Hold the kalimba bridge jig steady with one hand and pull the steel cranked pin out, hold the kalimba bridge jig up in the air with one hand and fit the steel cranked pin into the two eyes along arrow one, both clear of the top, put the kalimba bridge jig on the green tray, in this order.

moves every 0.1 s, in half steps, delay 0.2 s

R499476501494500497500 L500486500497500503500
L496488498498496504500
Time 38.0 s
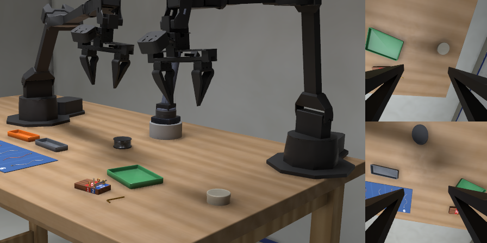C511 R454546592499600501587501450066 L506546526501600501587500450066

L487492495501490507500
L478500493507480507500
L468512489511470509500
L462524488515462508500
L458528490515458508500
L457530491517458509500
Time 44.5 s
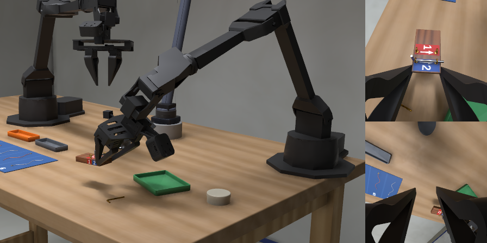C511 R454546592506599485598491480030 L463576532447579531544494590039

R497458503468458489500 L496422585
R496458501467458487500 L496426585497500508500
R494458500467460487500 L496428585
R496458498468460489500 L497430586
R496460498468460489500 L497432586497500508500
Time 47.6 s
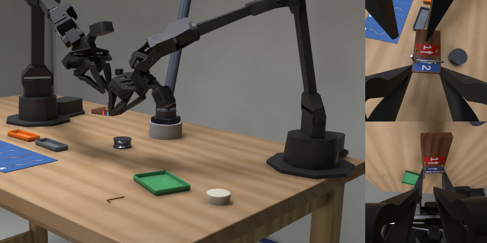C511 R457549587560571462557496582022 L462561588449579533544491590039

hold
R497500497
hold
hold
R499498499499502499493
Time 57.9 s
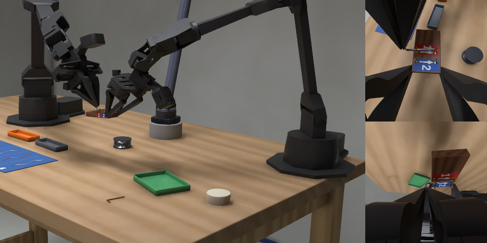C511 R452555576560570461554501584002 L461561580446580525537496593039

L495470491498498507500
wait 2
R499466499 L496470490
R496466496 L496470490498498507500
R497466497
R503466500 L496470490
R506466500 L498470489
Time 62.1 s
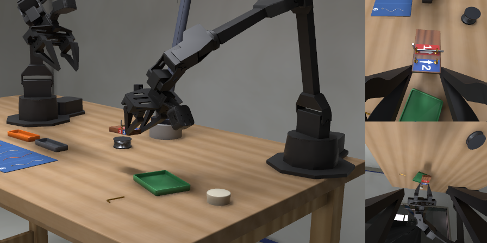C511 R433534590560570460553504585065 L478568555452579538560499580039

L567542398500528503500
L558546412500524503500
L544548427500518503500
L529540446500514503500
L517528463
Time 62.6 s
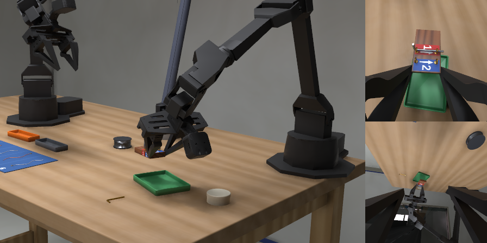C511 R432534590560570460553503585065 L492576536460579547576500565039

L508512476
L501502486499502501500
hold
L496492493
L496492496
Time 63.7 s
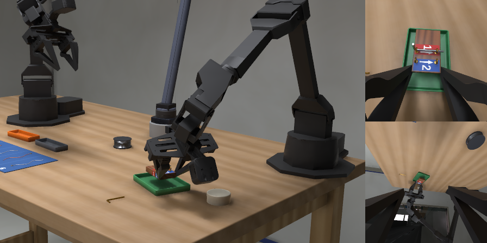C511 R432534590560570460553503585065 L496586530464578550580499560039

L496520504
L496514501
L496506501499498501500
hold
hold
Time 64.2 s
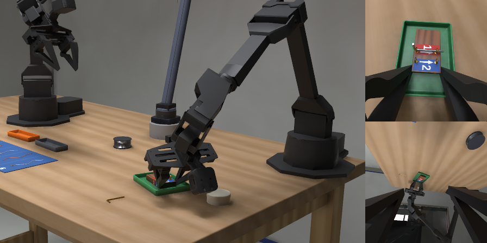C511 R432534590560570460553503585065 L496590531464578550580499560039

hold
L499502501499500499511
L499494501499500501500
L497466494496502504500
L495434486491502508500
L501400477
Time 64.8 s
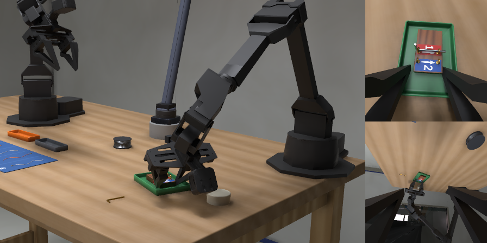C511 R432534590560570460553503585065 L496590531463578550579499561049

L502368466490502512516
L509358457
L518362451
L522376450491502508500
L522390456
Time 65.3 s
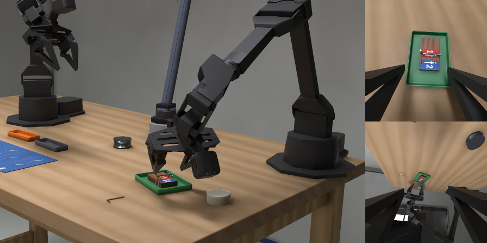C511 R432534590560570460553503585065 L497579528463578550580500560066

L519410464
L513424472
L507440480
hold
hold
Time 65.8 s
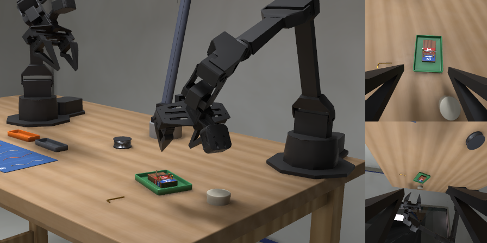C511 R432534590560570460553503585065 L502566521463578551581500559066

hold
hold
hold
hold
hold
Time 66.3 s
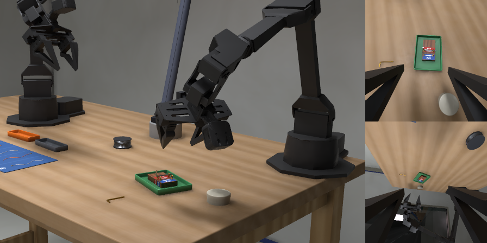C511 R432534590560570460553503585065 L502565520463578551581500559066

hold
hold
hold
hold
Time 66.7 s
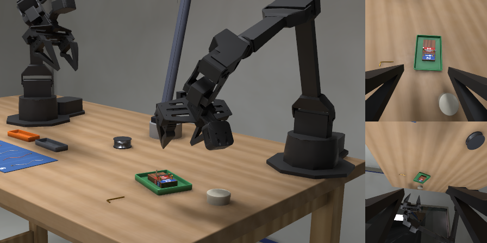C511 R432534590560570460553503585065 L502565520463578551581500559066

hold
hold
hold
hold
hold
hold
hold
hold
hold
L499462496
done
